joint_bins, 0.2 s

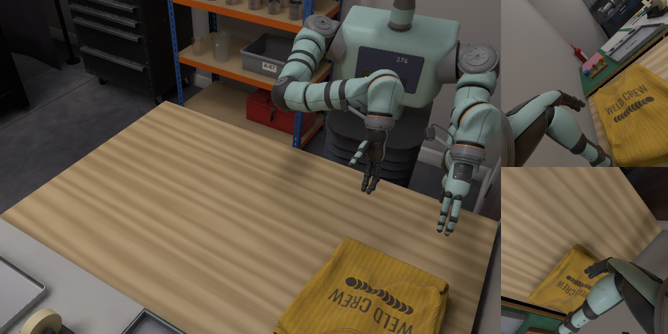R joints 88 18 -46 86 89 -124 -45, 585 31 261, 90 -17 -41, -32 40 -86, 81, tips 12 -11 103, 18 89 104, 3 89 106. L joints 65 13 10 93 53 -136 60, 631 216 263, 10 -2 -99, -99 -8 -10, 81, tips 13 11 103, 18 -87 105, 3 -90 105. Torso joints 221. Base. Camera 1372 104 923, -70 -30 -65, -40 92 1

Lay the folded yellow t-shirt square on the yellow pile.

done
